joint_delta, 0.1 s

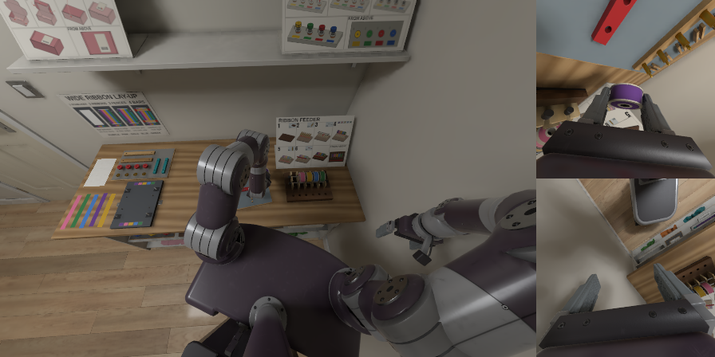R joints 31 -12 44 117 0 31 -31, 277 -319 307, 0 0 -100, 0 100 0, 94. L joints 1 45 62 81 11 -61 -42, 483 233 97, 77 18 -61, 25 79 55, 54. Torso joints 850. Base. Head 21 59. Camera 5 24 910, 48 18 -86, 36 -93 0

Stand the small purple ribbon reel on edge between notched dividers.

L515501506499422468386491 B500500500
